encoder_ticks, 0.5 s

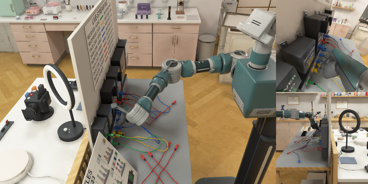R joints 88 -3 -98 58 -127 111 -18, 667 12 158, 47 -11 -88, -13 -99 5, 0, tips 16 35 124, 17 58 125, 6 41 99, -10 39 66, -21 38 59. Torso joints 732. Base. Camera 576 896 972, 0 -81 -58, -100 3 -3
3054,2015,931,2705,608,3310,1847,0,16,35,124,17,58,125,6,41,99,-10,39,66,-21,38,59,732,0,0,2048

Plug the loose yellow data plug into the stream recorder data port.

3057,2086,850,2928,675,3278,1997,6,15,32,124,16,62,125,6,43,75,-10,40,66,-21,39,59,734,0,0,2048
